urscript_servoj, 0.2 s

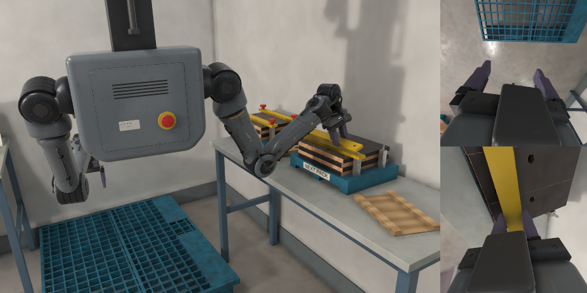R joints 9 21 82 108 -17 -110 -79, 142 -757 1036, 5 -34 -94, 16 -93 35, 35. L joints 16 -1 -5 86 3 -102 2, 525 214 848, 0 0 -100, 0 -100 0, 94. Torso joints 483. Base. Camera -973 68 1501, 90 -27 -34, -30 -95 -5
servoj([0.1652, 0.3592, 1.4345, 1.8920, -0.2944, -1.9282, -1.3708]) # right
rq_move(159) # right
servoj([0.2879, -0.0128, -0.0811, 1.4989, 0.0518, -1.7867, 0.0307]) # left
rq_move(0) # left
set_torso([0.483])
set_base([0.000, 0.000, 0.0000])

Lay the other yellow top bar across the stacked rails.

servoj([0.1916, 0.5469, 1.4140, 1.6074, -0.2786, -1.9377, -1.3622]) # right
rq_move(186) # right
